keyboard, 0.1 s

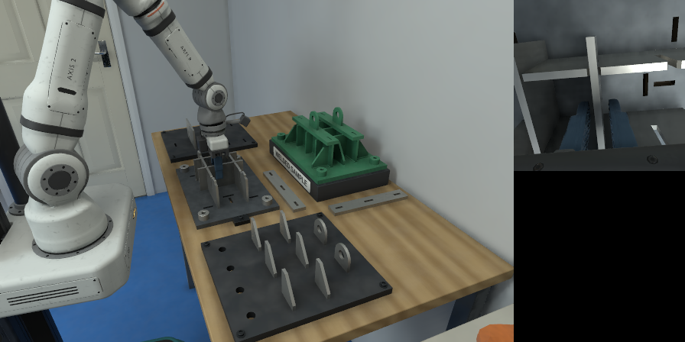R -127 484 886, 0 100 0, 35 0 -94, 20. Base. Camera 527, -2 48 88, 100 3 0

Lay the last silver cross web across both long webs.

> r2
